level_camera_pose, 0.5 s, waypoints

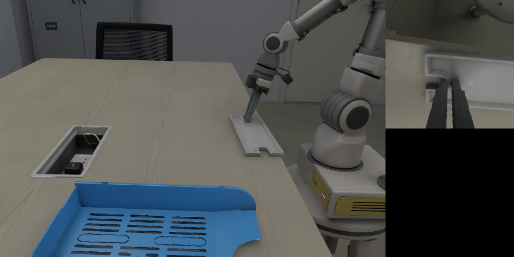R 185 384 984, -26 97 -1, 5 0 -100, 6. Camera 401, 1 40 92, 100 -3 0
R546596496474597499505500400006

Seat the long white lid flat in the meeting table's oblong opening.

R545590496475597499505500400000
